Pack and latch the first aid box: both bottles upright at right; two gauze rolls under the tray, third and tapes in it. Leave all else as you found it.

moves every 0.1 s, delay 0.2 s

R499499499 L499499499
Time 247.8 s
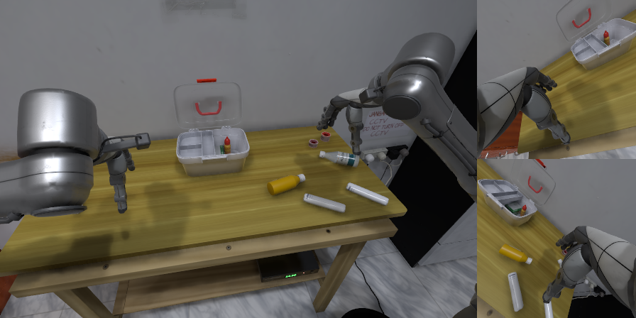C539 R567584375500600500466500594104t509490633i525612635m507613635r489613631e631589311 L445591339500600500534500406104t509510633i525388635m506387635r489387631e374559279 E481538

hold
Lr499511501
Lr499545493
Li501500500r500563468
Lr501552444
Lr502523451
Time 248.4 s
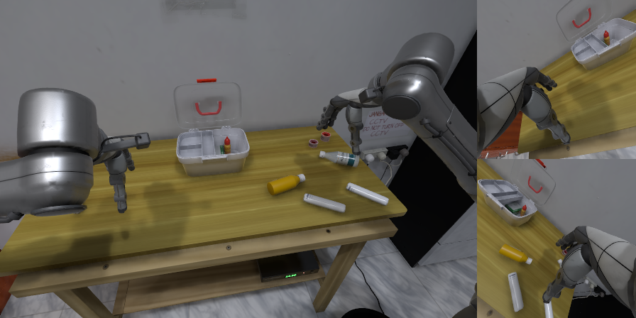C539 R567584375500600500466500594104t509490633i525612635m507613635r489613631e631589311 L445590339500600500534500406104t509510633i525388635m506387635r487434621e374559279 E481538

hold
Lr500500492
hold
hold
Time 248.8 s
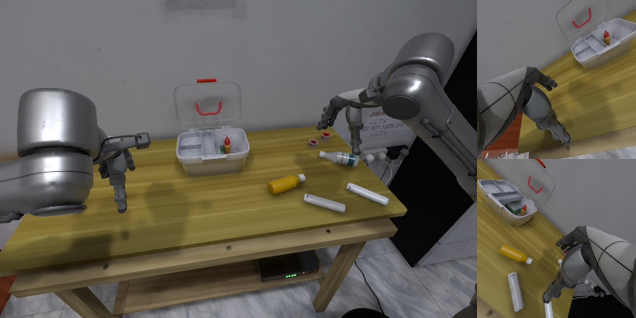C539 R567584375500600500466500594104t509490633i525612635m507613635r489613631e631589311 L445590339500600500534500406104t509510633i526388635m506387635r489457573e374559279 E481538

Rr500489501
Rr499455493
Ri501500500r499437468
Rr500448443
Rr500477450
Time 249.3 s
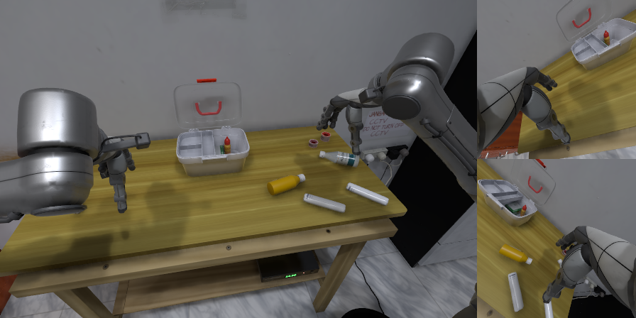C539 R567584375500600500466500594104t509490633i525612635m507613635r488580629e631589311 L445590339500600500534500406104t509510633i526388635m506387635r489457572e374559279 E481538

Rr501496474
hold
hold
B503497494
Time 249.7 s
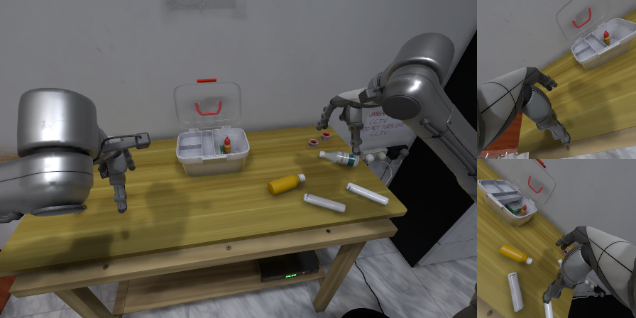C539 R567584375500600500466500594104t509490633i526612635m507613635r488543572e631589311 L445590339500600500534500406104t509510633i526388635m506387635r489457572e374559279 E481538

B509490480
L501500500 B517480463
B523471449
R504502502 L504500502 B526467441
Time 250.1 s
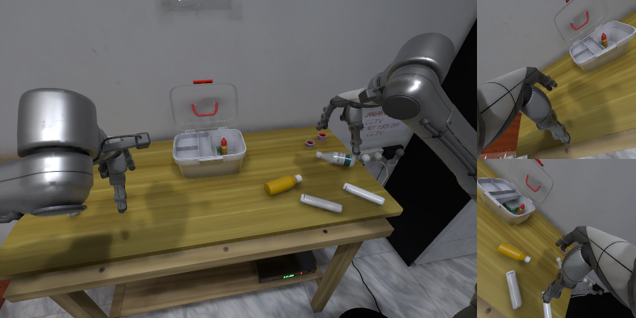C539 R567583375501600500466500594104t509490633i526612635m507613635r489543572e634589312 L446590340500600500534500406104t509510633i526388635m506387635r489457572e377559285 E481538

B526467441
B523471448
B517479461
B509489479
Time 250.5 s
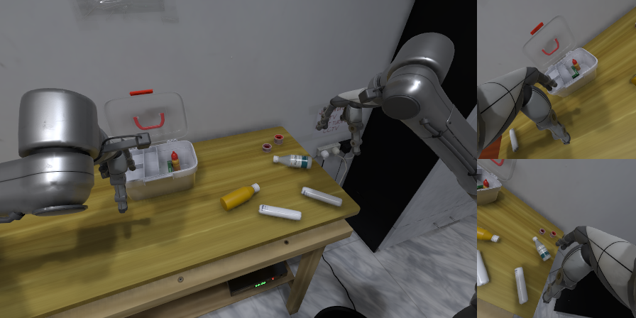C539 R567584375500600500466500594104t509490633i526612635m507613635r489543572e633589309 L445591339500600499534500406104t509510633i526388635m506387635r489457572e376559283 E481538

hold
hold
hold
hold
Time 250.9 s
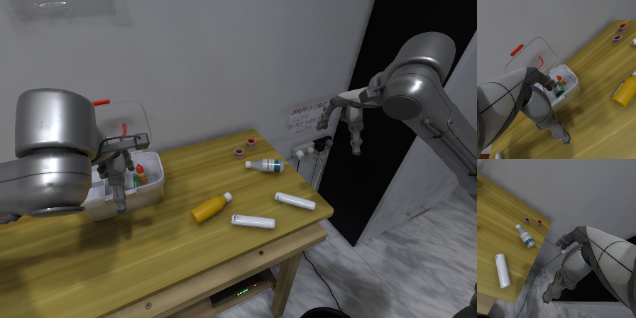C539 R566584374500600500466500594104t509490633i526612635m507613635r489543572e630589310 L445590338500600500534500406104t509510633i526388635m506387635r489457572e373559278 E481538

hold
hold
hold
hold
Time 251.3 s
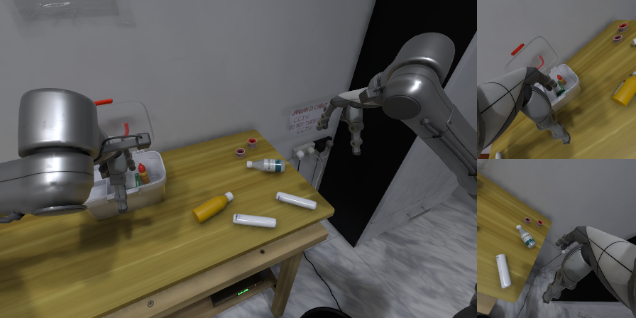C539 R567584375500600500466500594104t509490633i526612635m507613635r489543572e631589311 L445591339500600500534500406104t509510633i526388635m506387635r489457572e374559279 E481538

E510499
E535498
E565495
E585494
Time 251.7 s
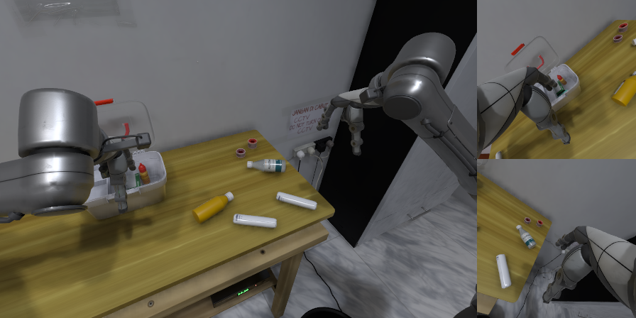C539 R570584374500600500468500595104t509490633i526612635m507613635r489543572e632589308 L448591340500600500532500405104t509510633i526388635m506387635r489457572e375559282 E482538

E583494
E560496
hold
hold
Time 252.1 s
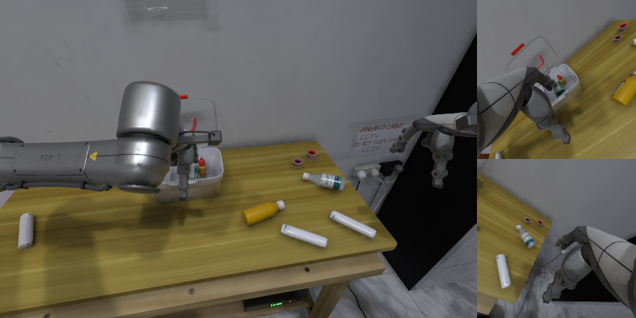C538 R613584345500600500500500600104t509490633i526612635m507613635r489543572e651589263 L487591353500600500500500400104t509510633i526388635m506387635r489457572e399560321 E501537

hold
hold
hold
hold
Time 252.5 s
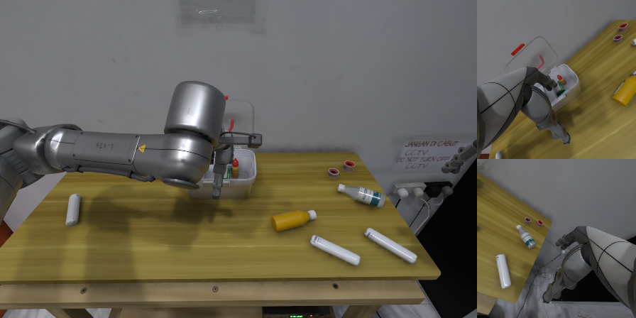C537 R622584337500600500508500600104t509490633i526612635m507613635r489543572e653590252 L496591354500600500492500400104t509510633i526388635m506387635r489457572e406560329 E505537

R494501501500499500500t500503501i500499501m500499500e503493498 L493499502500501500500t500497501i500502501m500501500
R486504503500498500500t501506501i500495501m500495500e505488497 L485500505500502500500t501494501i500505501m500505500
R475509505500496500500t501509501i500492501m500492500e501494505 L473500510500503500500t501491500i500508500m500508500
R465513508500494500500t502510500i500491500m500490500e495506515 L462500515500505500500t502490500i500508499m500510500
R458515512500493500500t502509500i500497498m500490500 L454501519500505499500t502491500i500505499m500510500
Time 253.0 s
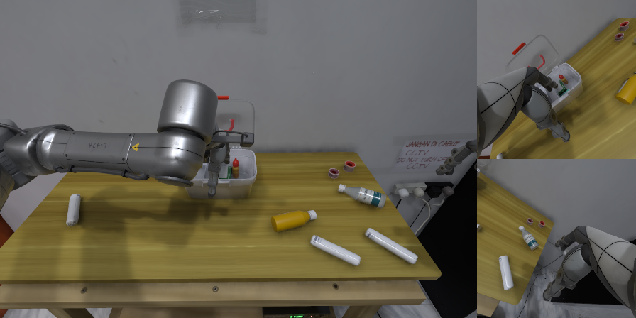C537 R618586338500600499506500600097t509495634i526606637m506609635r489543572e654587251 L492591356499600500490500400097t509505634i526393637m506391635r489457572e403560328 E505537

R454517513500493500500t501509500m500490500 L451501520500505499500t502490500i500506499m500510500
R454518512501493500500t501509500i500497499m500490500 L450501520500505500500t502490500i500508500m500511500
R454518512501493501500t502510500i500493500m500489500 L451501520501505500500t502489500i500510500m500511500
R454518512500493501500t501509500i500490500m500489500 L450500520501505500500t502490500i500510500m500511500
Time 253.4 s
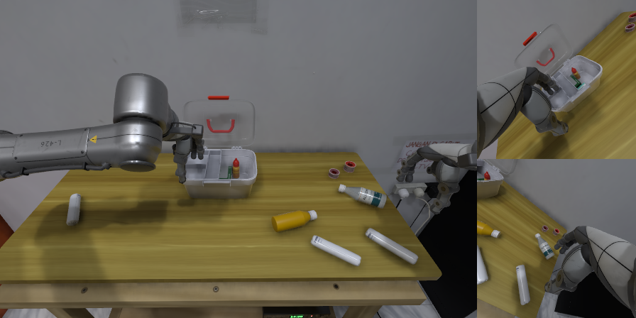C537 R600593343501600499496501600075t511507634i526600636m506596635r489543572e651589260 L473592364500600499482499402074t511493634i526402635m506404635r489457572e386559315 E505537

R454518513500493500500t501509500i500490500m500489500 L450501520500506500500t502490500i500510500m500511500
R454518513501493500500t501509500i500490500m500490500 L453501520500506500500t501491500i500511500m500511500e478490473
R454518512501493501500t501508500i500489500m500495500 L456500519501505500500t501491500i500511500m500511500e482488476
R457517511500493501500t500502500i500494500m500497500 L462500515501504500500t501491500i500511500m500510500e488492482
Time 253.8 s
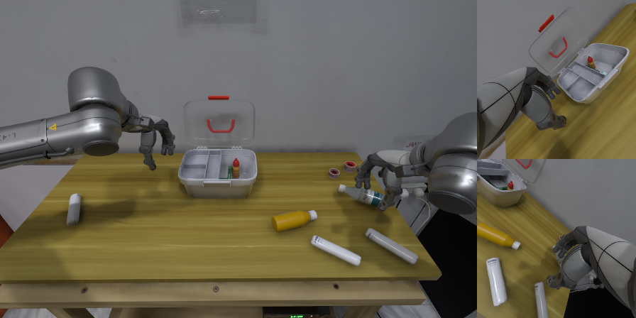C537 R580602349501600499485501599051t513518634i525588636m506582635r489543572e643596273 L451593373500600499474499404047t514480634i526415635m506418635r489457572e372556301 E505537

R460516511500493501500t500502500i500495500 L470500511501504500500t501491500i500511500m500505500
R467514509501493500500t500502500i500498500m500498500r501501499 L481500507500504500500t500498500i500505500m500505500
R474511507501493500500t501509498i500495499m500495499r501501497 L489499504500503500500t500497500i500505500
R483506504500495501500t500502500i500498500m500499500r500500499 L496498501i500502499m500501499
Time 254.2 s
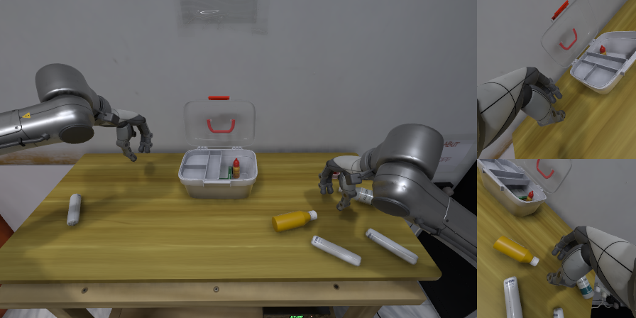C537 R560610354501600500474501596038t514524634i525579636m506577635r489543572e630603286 L436594379500600500466500406023t515469634i526430636m506429635r489457572e366552291 E505537

R490503502500497501500t500498500m500501500r500500501 Lt501488497i499507498m500505498r500499498
R496501500 Lt500499500i500501500m500501500r500499500
L501499499t500497499i500501500m500501500r501500500
Lt500491498i499504499m500504499r500500498
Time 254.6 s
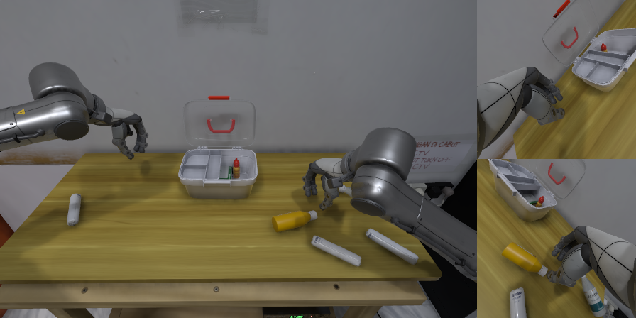C537 R555612356500600499468501595036t514525634i526577636m506577635r489544571e627604288 L434593380500600500465500406012t516463633i525435634m506434634r489456571e365552291 E505537

Lt500502501i500498501m500499501r500501500
Lr500500501
hold
R502499499 L501498499
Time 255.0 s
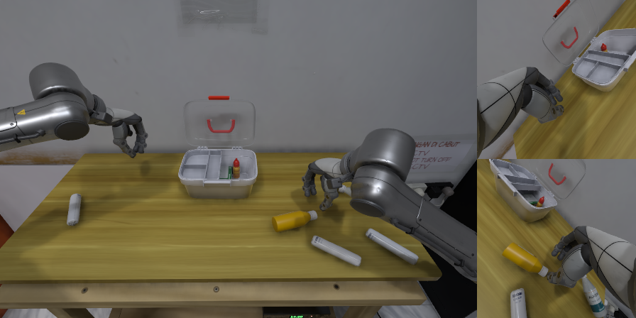C537 R555612356500600500468500595036t514524634i526577636m506577635r489544572e627604288 L434593380500600500465500406014t516464634i525433635m506433635r489457571e365552291 E505537

R502498498 L502498498
hold
hold
hold
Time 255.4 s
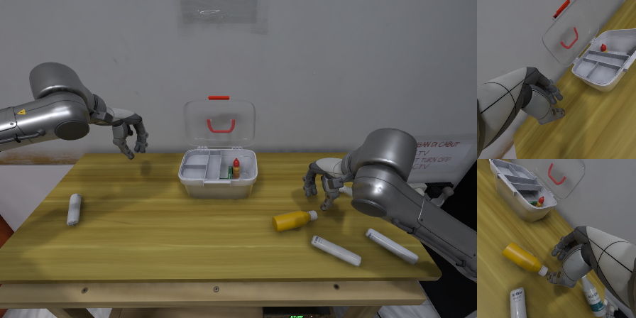C537 R555612355500600500468500595036t514524634i526577636m506577635r489544572e627604288 L435593380500600500465500406018t516466634i525432636m506432636r489456571e365552291 E505537

R501504500
R501510500501502500500
R501519500
R502525499500501500500
R502524499500501500500
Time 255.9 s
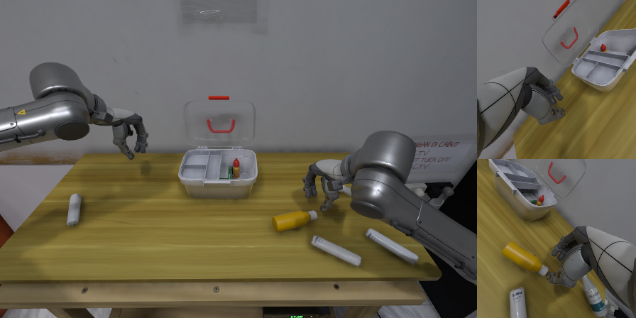C537 R555614356500600500470500595036t514524634i526577636m506577635r489544572e627606287 L435593380500600500465500406018t516466634i525432636m506432636r489456572e365552291 E505537

R501521499
R500514499
R500508499
R500504499
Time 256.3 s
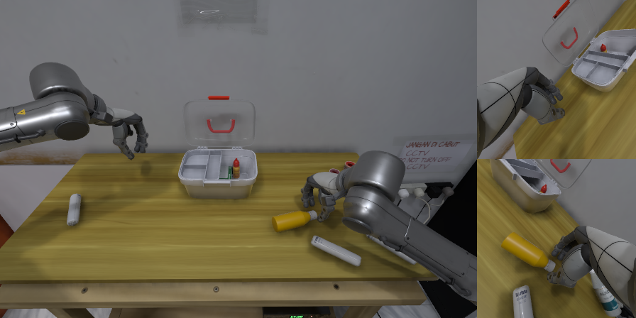C537 R556625356500600500471500596036t514524634i526577636m506577635r489544572e627612282 L435593380500600500465500406018t516466634i525432636m506432636r489456572e365552291 E505537

hold
hold
Rt500501500i500497500m500499500
Rt501505500i500494500m500495500
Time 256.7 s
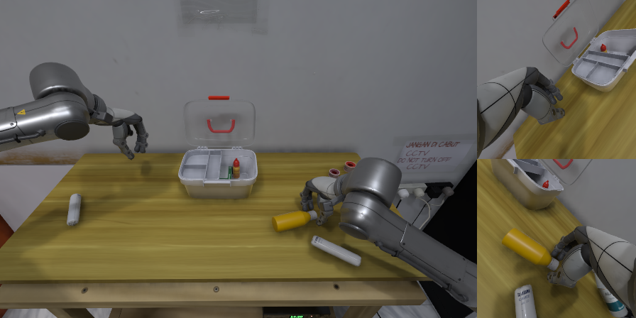C537 R555627356500600500471500596036t514524634i526577636m506577635r489544572e627612281 L435593380500600500465500406018t516466634i525432636m506432636r489456572e365552291 E505537

Rt501508500i500491500m500492500
Rt502510500i500494500m500490500
Rt501509500i500494500m500495500
Rt500498500i500498500m500495500
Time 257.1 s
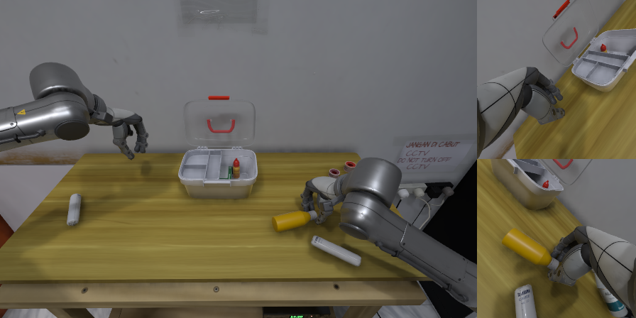C537 R555627356500600500471500596024t515530634i526570636m506571635r489544572e627612281 L435593380500600500465500406018t516466634i525432636m506432636r489456572e365552291 E505537

Rt500502499i499496499m500499499r500500499
Rt500506498i499495498m500498499r500500497
Rt501508498i500497499
Rt501508498i500496499m500498499r500500497
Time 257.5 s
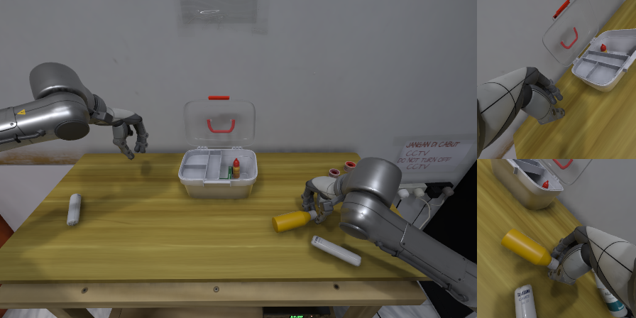C537 R555627356500600500471500596021t515530634i525568636m506567635r489544571e627612281 L435593380500600500465500406018t516466634i525432636m506432636r489456572e365552291 E505537

Rt501507498r500500497
Rt500507499i499495499r500500497
Rt500506499r500500497
R500498499
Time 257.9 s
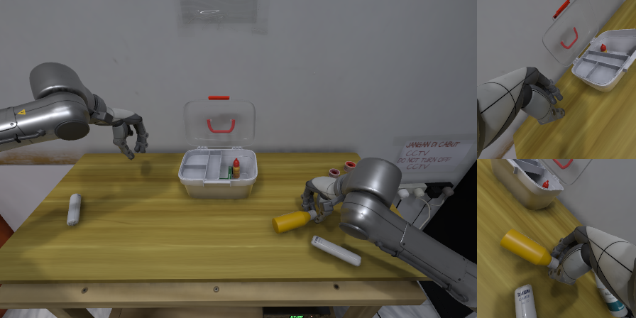C537 R555627356500600500471500596019t516532634i526568636m506567635r489544567e627612281 L435593380500600500465500406018t516466634i525432636m506432636r489456572e365552291 E505537

R499492499r500501498
R496484498
R491474496
R485467495
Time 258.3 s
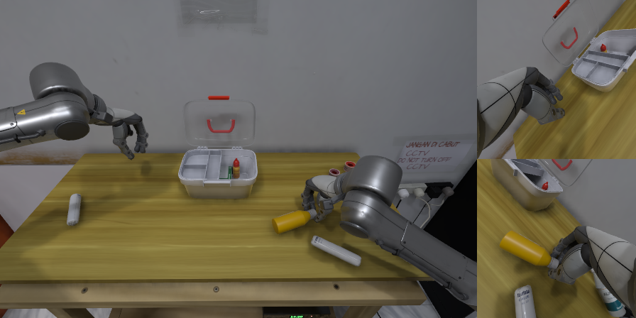C537 R555625356500600500471500596019t515532634i526568636m506566635r489544564e627612282 L435593380500600500465500406018t516466634i525432636m506432636r489456572e365552291 E505537

R480467493
R476470492
R472474491
R468479490e480486527
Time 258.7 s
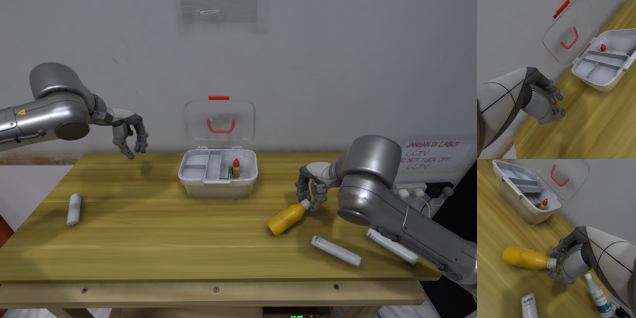C537 R546611353500600500471500596018t516532634i526568636m506566634r489545564e621606293 L435593380500600500465500406018t516466634i525432636m506432636r489456572e365552291 E505537

R466485489e483482526
R466489488e486480524
R470495490e488482519
R477498492e490490513
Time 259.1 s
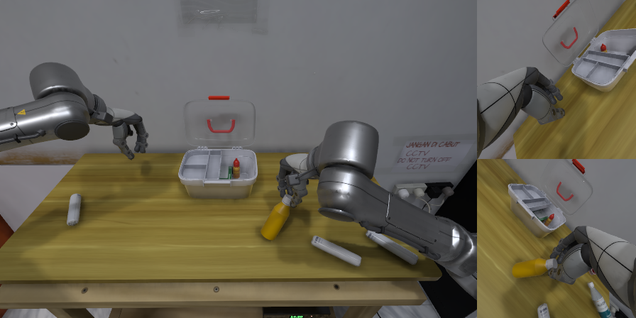C537 R532604349501600500471500596018t516532634i526567636m506566634r489545564e613598304 L435593380500600500465500406018t516466634i525432636m506432636r489456572e365552291 E505537

R484499494e491494509
R489500495e496495506
R494500497t500507499m500500501r500501499e499496503 L501498499
hold
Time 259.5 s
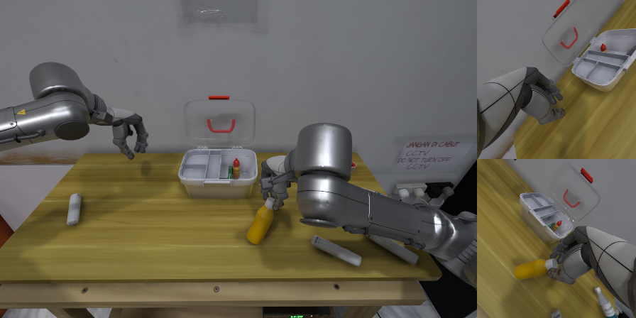C537 R524604346501600500471500596018t516532634i526567636m506566634r489545564e609594309 L435593380500600500465500406018t516466634i525432636m506432636r489456572e365552291 E505537

hold
hold
R501493499t500507498i499494498m500497499
R502485501500499501500t501513496i499491497m500494498e506481505
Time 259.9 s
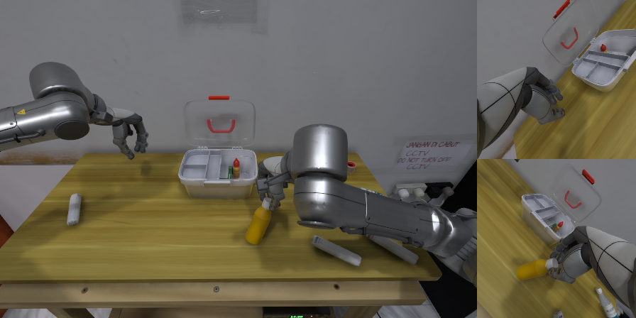C537 R523604346500600500471500596018t516533634i526568636m506567635r489546563e609594309 L435593380500600500465500406018t516466634i525432636m506432636r489456572e365552291 E505537

R504473508t501516494i498490496m500493497r500500499e512466508
R508463515500498500500t501517495i498490497
R512460522500498500500t501518495i498489497m500494498r499501498
R513462527500498500500t501517495i498488497
